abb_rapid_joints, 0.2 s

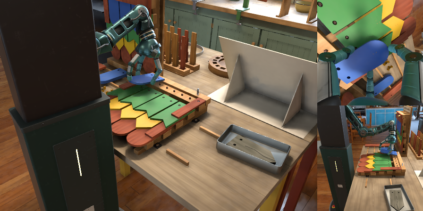R joints 82 27 84 -35 -106 -136, 81 -396 113, -3 35 -94, 80 56 19, 89, tips 0 -51 153, 51 29 153, -42 24 152. Torso joints 758. Base. Camera -787 204 633, 66 -53 -53, -62 -79 1
MoveAbsJ [81.6,26.6,83.9,-34.8,-106.3,-135.8], vmax, fine, tool0;
g_MoveTo 89.0;
Set_thumb [0.0,-51.3,152.7];
Set_index [50.5,29.2,152.5];
Set_middle [-42.2,24.4,152.4];
Set_torso [758.4];
Set_base [0.0,0.0,0.0];

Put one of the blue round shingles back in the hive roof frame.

MoveAbsJ [82.6,26.8,83.4,-34.9,-105.5,-137.0], vmax, fine, tool0;
g_MoveTo 74.1;
Set_thumb [0.0,-34.7,150.5];
Set_index [50.9,29.2,152.5];
Set_middle [-24.0,14.2,148.6];
